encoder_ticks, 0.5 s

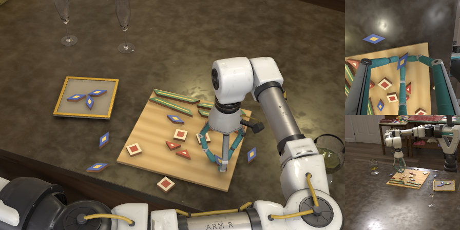R joints 98 66 -81 102 -90 98 72, 526 -308 846, -1 0 -100, -82 58 1, 24, tips 0 -18 200, 16 10 199, -16 10 200. Torso joints 212. Base. Camera -238 -502 1820, 64 28 -72, 40 -92 0
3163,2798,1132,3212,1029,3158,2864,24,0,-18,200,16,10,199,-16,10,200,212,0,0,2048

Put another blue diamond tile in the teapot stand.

3190,2747,1146,3205,1043,3195,2921,9,0,-13,199,12,7,198,-11,6,198,212,0,0,2048
